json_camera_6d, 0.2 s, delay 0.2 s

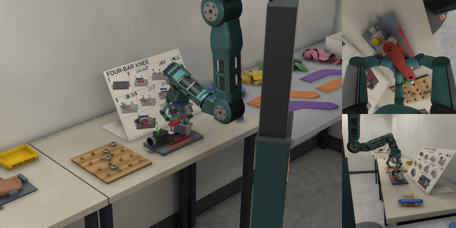R 27 30 2184, -2 90 43, -30 41 -86, 30, tips 0 -24 135, 22 13 136, -19 11 135. Base. Camera 1052, -1 -91 -42
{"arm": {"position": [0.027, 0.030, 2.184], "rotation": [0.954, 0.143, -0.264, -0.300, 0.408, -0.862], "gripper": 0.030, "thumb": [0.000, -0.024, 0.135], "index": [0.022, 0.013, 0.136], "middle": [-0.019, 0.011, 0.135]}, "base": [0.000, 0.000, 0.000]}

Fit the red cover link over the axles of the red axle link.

{"arm": {"position": [0.027, 0.039, 2.189], "rotation": [0.954, 0.143, -0.264, -0.300, 0.409, -0.862], "gripper": 0.015, "thumb": [0.000, -0.022, 0.134], "index": [0.014, 0.009, 0.133], "middle": [-0.014, 0.008, 0.132]}, "base": [0.000, 0.000, 0.000]}
